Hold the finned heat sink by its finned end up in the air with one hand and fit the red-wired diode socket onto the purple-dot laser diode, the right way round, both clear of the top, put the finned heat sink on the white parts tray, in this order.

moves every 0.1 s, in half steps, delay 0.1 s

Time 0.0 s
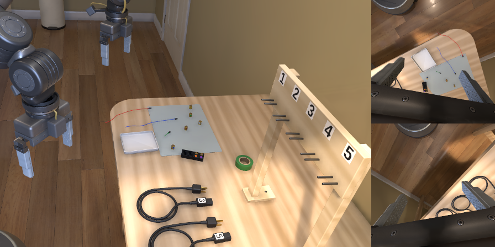C536 R441643401500600500544500590110e379558376 L460638521500600500544500590110e405554550

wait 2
L503500504499502497500
L508500511497506496500
L510502519497510494500
L515504528495512493500
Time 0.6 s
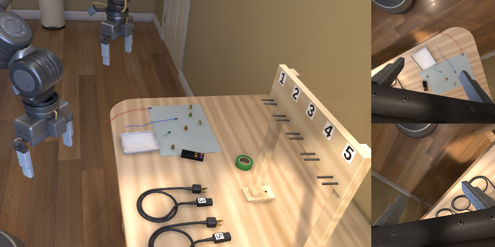C536 R441643401500600500544500590110e379558376 L461638523502600499547500588110e405555551

L520508535492516489500e487532538
L524512540494520486500e486540544
L526516545495524484500e484546548
L529522552496526482500e483552550
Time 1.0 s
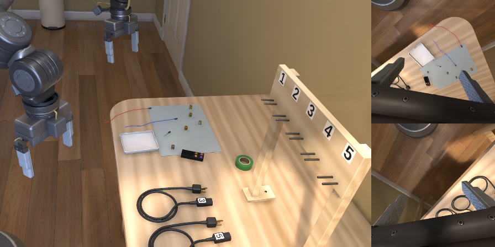C536 R441643401500600500544500590110e379558376 L466641531511599493559499581110e401563561

L531528552494530481500e483562550
L534538552497534480500e486570549
L535546550499538479500e491580547
L536556544502540479500e496588543
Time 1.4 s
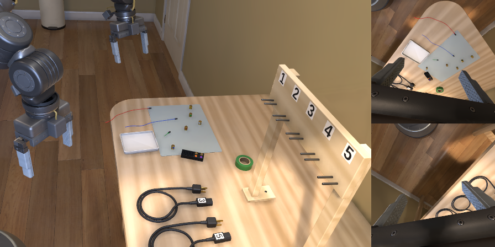C536 R441643401500600500544500590110e379558376 L473648542522597486576492564110e399577571

L538564536505544478500e502592535
L541572526508548477500e510600528
L545576512511550479500e520598517
L549580496516554479500e531598505
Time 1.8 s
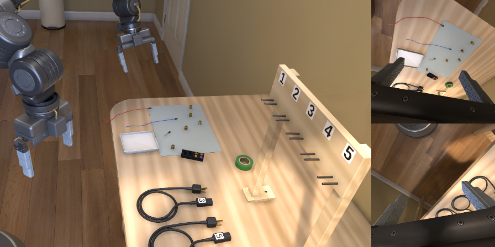C536 R441643401500600500544500590110e379558376 L481662548531593481591477536110e401597577

L552582482517558480500e539594494
L556580466520562479500e549592485
L558574454524564481500e554588474
L559566439526568480500e561580462
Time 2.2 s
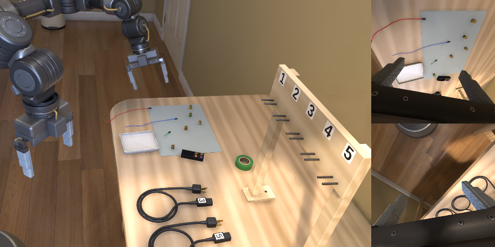C536 R441643401500600500544500590110e379558376 L492679542535591479592463491110e410616573

L563554427529568479500e564566452
L563544418531568480500e565550446
L563532414533568481500e569538437
L563518411533568479500e568526434
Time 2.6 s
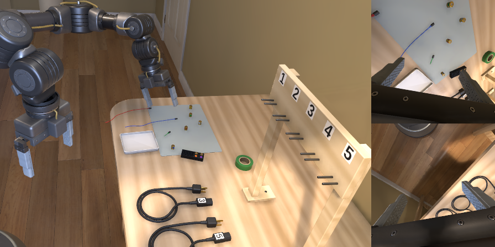C536 R441643401500600500544500590110e379558376 L505688526537591480571459442110e424627562

L560506412535566480500
R498500499 L556496414535564480500
L552488419534560482500
L546480425533554484500
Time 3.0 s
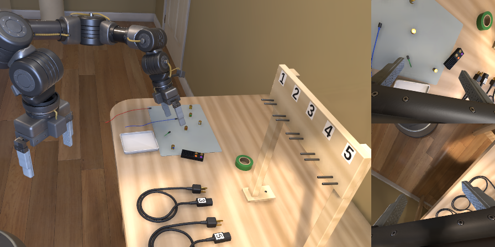C536 R441643401500600500544500590110e379558376 L515689511540590484536469412110e433630552

L542474432532548485500e542482441
L538472441531542484500
L531472449527536487500
L524474458522530489500
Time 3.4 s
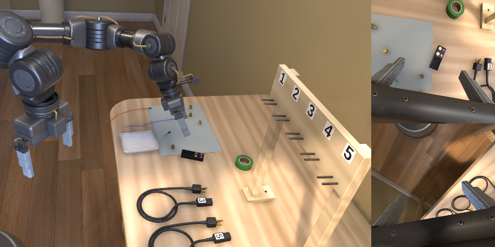C536 R441643401500600500544500590110e379558376 L524683496546589491499490401110e443627537

L520476465518524491500
L515482476514518494500
L508488484509510496500
L504494493504504497500
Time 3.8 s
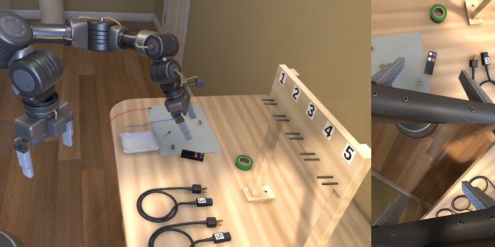C536 R441643401500600500544500590110e379558376 L528679491549587493485501401110e446625532

hold
hold
L502506501500500500460
L503514499500500500460
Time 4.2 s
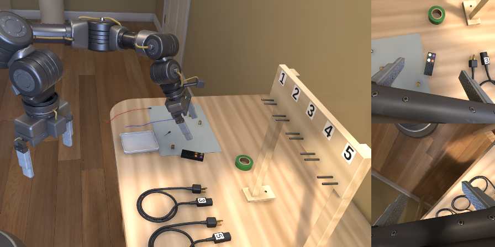C536 R441643401500600500544500590110e379558376 L528680491549587494485501401110e446625532

L505530498500500500460
L507542499
L512554499
L514560498
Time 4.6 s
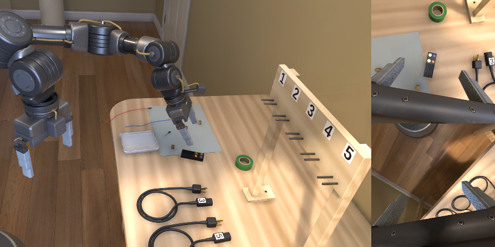C536 R441643401500600500544500590110e379558376 L530688491549587494485501401100e446628530

L514554498500500500460
L513542498500500500470
L508528497
L505516498
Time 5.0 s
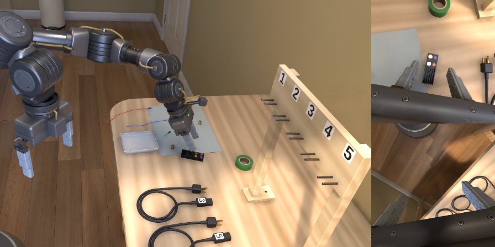C536 R441643401500600500544500590110e379558376 L532697490548587494485501401056e447632527

L503506499
hold
hold
hold
L502504501
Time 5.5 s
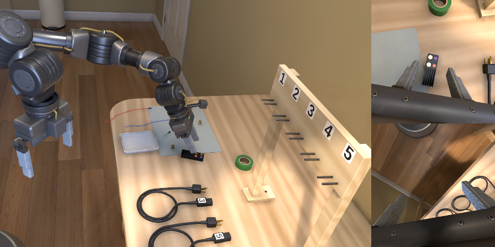C536 R441643401500600500544500590110e379558376 L533698490549587494485501401056e447633527

L504510500498500499500
L510520498
L514528498
L516534499
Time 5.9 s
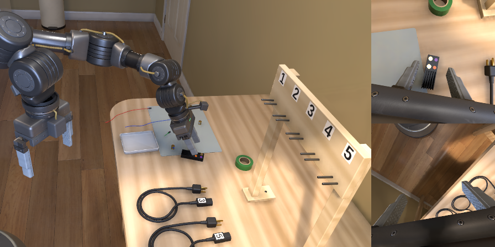C536 R441643401500600500544500590110e379558376 L535702490549587493485500401056e447634525

L518536500
L516530499
L513522498499500497500
L508514497
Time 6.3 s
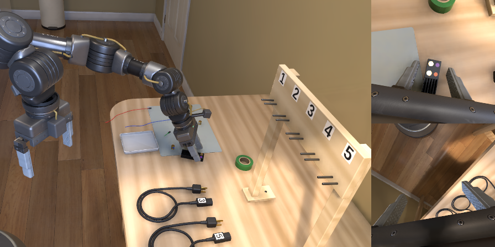C536 R441643401500600500544500590110e379558376 L538708490549587493485500401056e448637520

L505510498
hold
hold
hold
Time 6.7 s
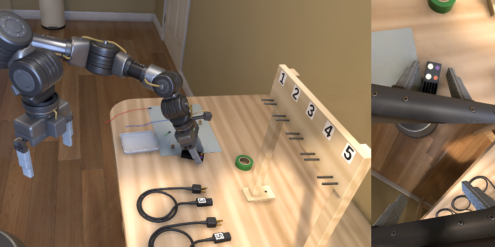C536 R441643401500600500544500590110e379558376 L539710490550586492485500401056e449638519

L499500502500500500460
L499500502500500500460
L500500500500500500460
L498498499500500500460
L498498499500500500467
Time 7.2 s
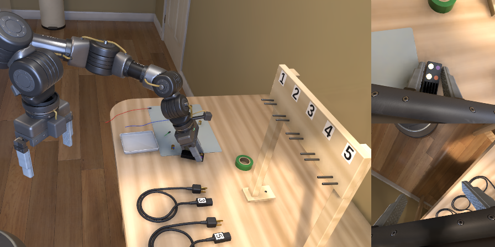C536 R441643401500600500544500590110e379558376 L539710490550586492485500401028e449638519

hold
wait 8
R498500499500504500460 L501490498
R498504499500510500460 L501480498
R496508498500518500460 L498464499
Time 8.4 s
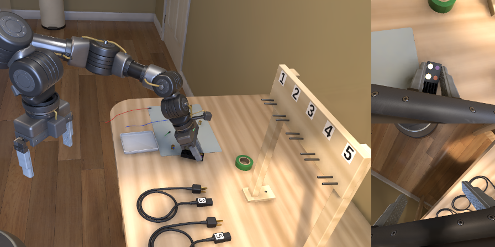C536 R441643401500600500545500589102e379558376 L539709490550586492485500401027e449637520

R496510495500524500460 L496452500500498500500
R494512495503532499460 L488444496499496502500
R493514496503536499500 L478444491498494504500
R492516494502538501500 L458452480495488504500
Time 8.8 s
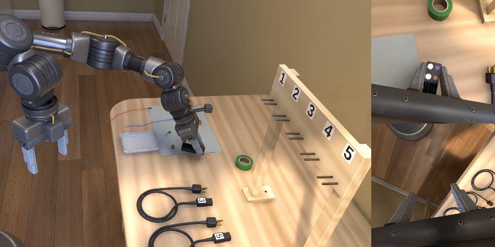C536 R440645400500600501562499579070e381560372 L537699489549587493487499401027e449632523

R493514496500538500500 L435464473495482506500
R493514496500538500500 L415476464493476510500
R494516499503538499500 L403482461492472511500e494496515
R494516499504538500500 L401484457492470511500e500480509
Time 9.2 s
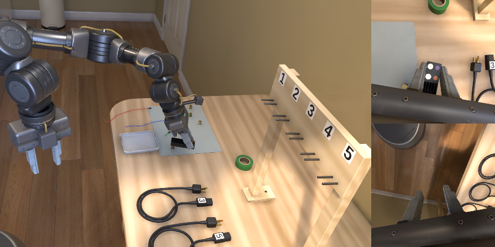C536 R439648400500600501580499559040e382562369 L523692483546588495500495400027e447632528

R494516499504538500500 L399486456492470511500e505464503
R496516500504538500500 L397488455492470511500e509454496
R496514503504538500500 L396488457492470511500e511440492
R496514503504538500500 L396486457491470513500e514426482
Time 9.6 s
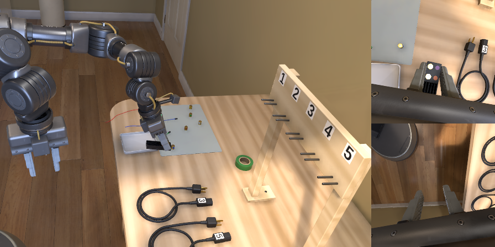C536 R438652399501600504594498535040e384566364 L503689475542591499522489403027e448623528

R495516504506538501500e505512487 L394486456491470513500e514426473
R495516504507538499500e508522472 L393486458491468513500e513430466
R497514505509538500500 L393486458492468511500e512436459
R498516508511538501500 L396486457492470511500e511434449
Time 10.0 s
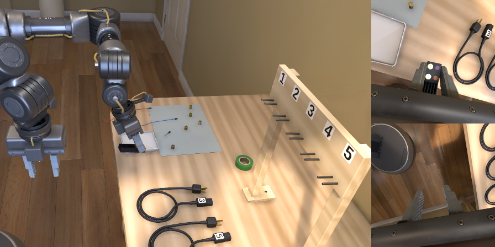C536 R438655401503600508600497509040e385570358 L482686466535594501543485411027e450609522

R500516509511538501500 L399486456492470511500e509432444
R499514511511536501500 L407488462492472511500e505436444
R498514512511536501500 L418488466493476510500e501440446
R500514513512536504500 L441492476496484507500e500454457
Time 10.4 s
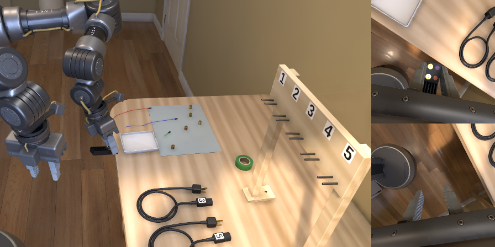C536 R438658402505599515598498482040e386575353 L463684458529596501560483422027e452596511

R502514514512536504500 L461494484497490505500e498468470
R503514515514536503500 L480498492498494504500e498482486
R502514517516536504500
R501514521518534505500
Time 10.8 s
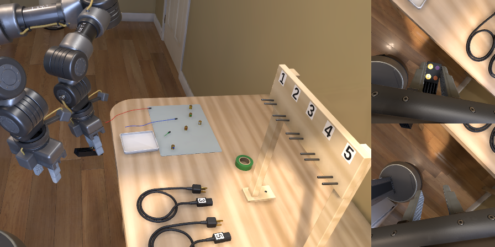C536 R438661406507597522590503457040e387581348 L456683455526596501566483427027e451592507

R501512519518534505500
R501514521518534505500
R502514522518532505500
R502512522520532506500 L500500500
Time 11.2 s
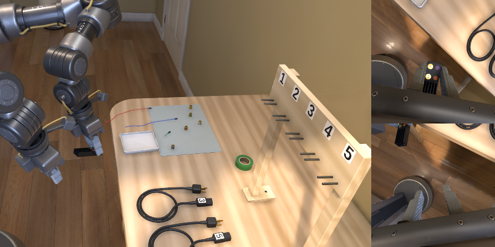C536 R438664410510594532577513438040e388589343 L456683455526597501566483427027e451592507

R504512522520532506500
R504512522520532508500
R503512524522530509500
R505510525525528509500
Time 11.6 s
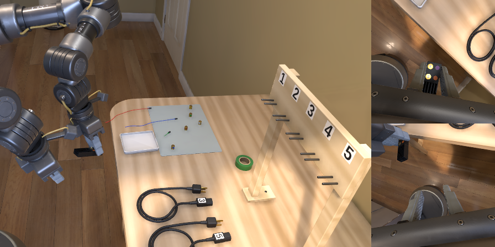C536 R439666414513590541563524426040e389595339 L456683455526597501566483427027e451592507

R505510525527528509500
R505510525526528511500
R503512524526528511500
R504510527527526509500
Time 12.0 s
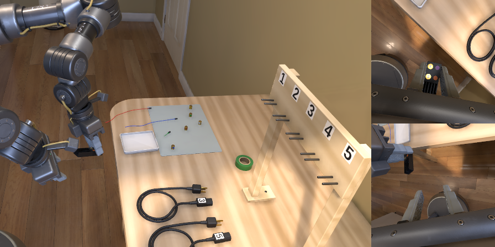C536 R440669419517582555542544421040e388608334 L456683455526597501566483427027e451592507

R505510525527526509500
R505508525528524512500
R504508522529522513500
R504508522529520513500
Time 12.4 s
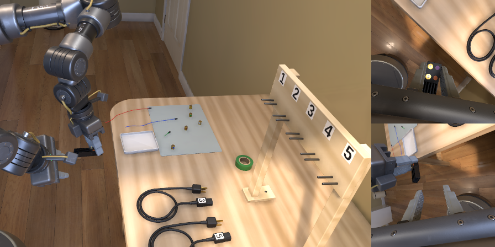C536 R441670425522572566524562425040e386619330 L456683455526597501566483427027e451592507

R502508522531518514500
R502508522533518515500
R503506520533518515500
R505506521533516515500
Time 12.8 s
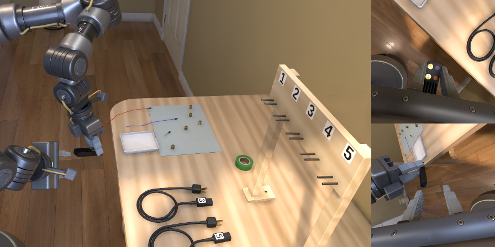C536 R442672429524559577507578438040e383633328 L456683455526597501566483427027e451592507

R505506521531516514500
R504508522531516514500
R505508525529514513500
R507510526522512509500
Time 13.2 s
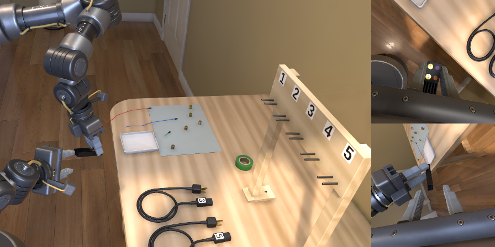C536 R443674434528543586493590457040e380646329 L456683455526597501566483427027e451592507

R508508527517508507500
R508508524
R504506518504502502500
R502504510
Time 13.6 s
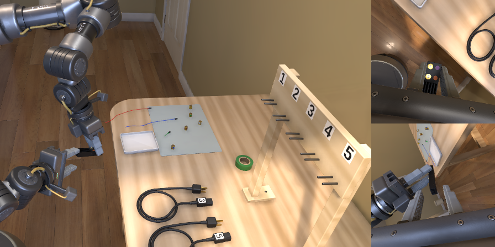C536 R445675439531536588487593466040e379651332 L456683455526597501566483427027e451592507

hold
hold
hold
R502502505
R503504511
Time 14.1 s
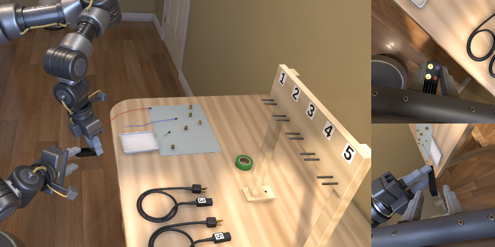C536 R445676439531536588486593467040e380652333 L456683455526597501566483427027e451592507

R507508522
R509510530
R510512537497502501500
R511512535
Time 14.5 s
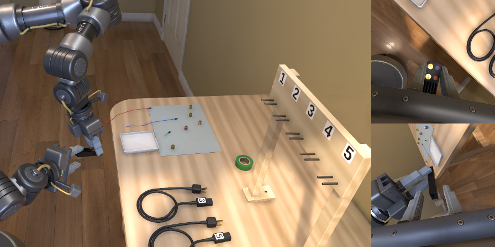C536 R446677443531536588487593467040e381652337 L456683455526597501566483427027e451592507

R508510527
R505508516
hold
R499500502
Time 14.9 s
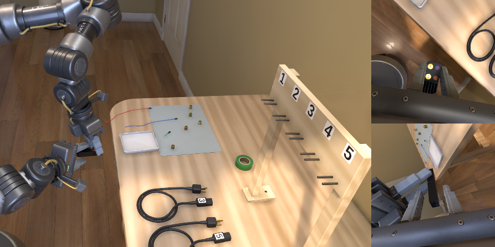C536 R448680449531537587486593466040e383653342 L456683455526597501566483427027e451592507

hold
R500500500499500502460
R500500500
R500500500500500500500
hold
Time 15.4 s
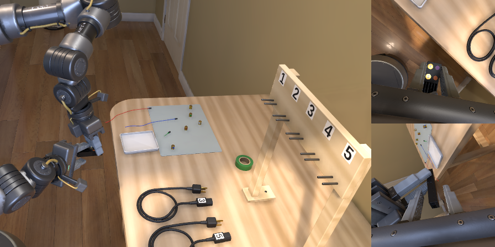C536 R448680449531538587485593465028e384653342 L456683455526597501566483427027e451592507

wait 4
L500500500500500500519
hold
hold
hold
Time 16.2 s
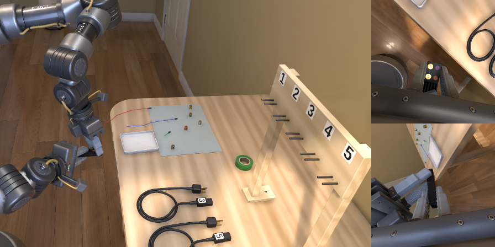C536 R448680449531537587485593466015e383653342 L456683455526597501566483427027e451592507

hold
hold
R500498500
hold
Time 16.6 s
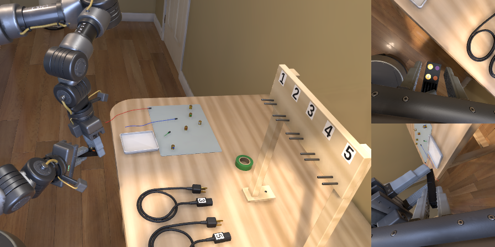C536 R448680449531537587485593466015e383653342 L456683455526597501566483427046e451592507

L498494499
L496488498e496482498
R500498500 L492476498e492464498
R501498498 L489462499e485448494
R510494498503504499500 L490454506500502500500e478440507
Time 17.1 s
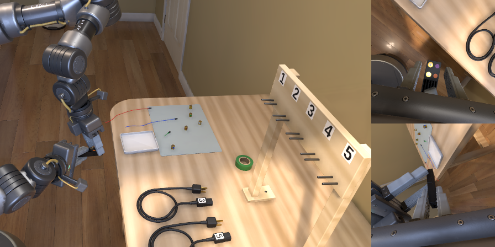C536 R448680449531537587485593466015e384653342 L455681455526597501566483427046e451589507

R523488494508510497500 L492456519501504503500e477448526
R540482492513518496500 L501470541500506504478e478474554
R557478487518524496500 L514490564501508507500
R567474483522528493500 L526508584500512509500
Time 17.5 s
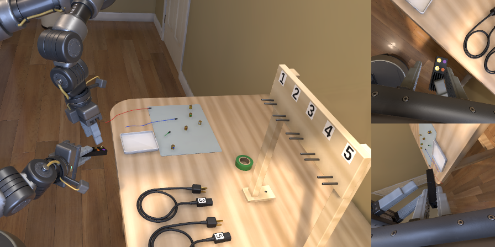C536 R453677448537533587485595471015e383655343 L454672459525597501564484425045e446579512

R571470481523528491500e491526513 L532520598500514509500
R571470476523530491500e492524516 L534524604500514509500
R568468470524530492500e491528518 L535526606502514510500
R563468465526530493500 L535526606502516510500
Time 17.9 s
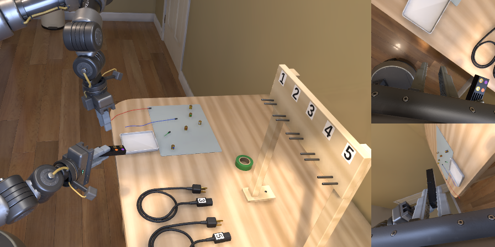C536 R469671444557516580486599491015e381661347 L461676480518598498557488419024e439589540

R562468463527528492500 L536526604502516510500
R559468461527528492500 L536526604500516509500
R555470459525526491500 L536526604501514507500e462530555
R549470458525524491500 L534526604503514508500
